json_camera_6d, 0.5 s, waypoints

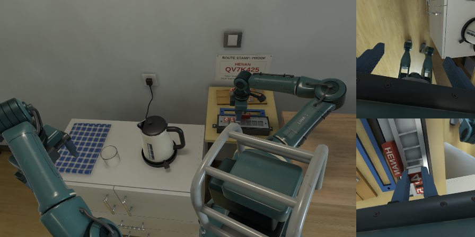R 276 -12 1120, 9 67 74, -13 74 -66, 22. L -313 136 635, 8 67 74, 47 -68 56, 110. Base. Camera 934, -8 -67 -74
{"right": {"position": [0.276, -0.012, 1.120], "rotation": [0.987, 0.041, -0.154, -0.133, 0.742, -0.657], "gripper": 0.022}, "left": {"position": [-0.313, 0.136, 0.635], "rotation": [-0.876, -0.305, 0.373, 0.475, -0.677, 0.562], "gripper": 0.110}, "base": [0.000, 0.000, 0.000]}

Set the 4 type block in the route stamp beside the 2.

{"right": {"position": [0.279, 0.004, 1.137], "rotation": [0.987, 0.040, -0.153, -0.131, 0.743, -0.656], "gripper": 0.000}, "left": {"position": [-0.313, 0.136, 0.635], "rotation": [-0.876, -0.305, 0.373, 0.475, -0.677, 0.562], "gripper": 0.110}, "base": [0.000, 0.000, 0.000]}
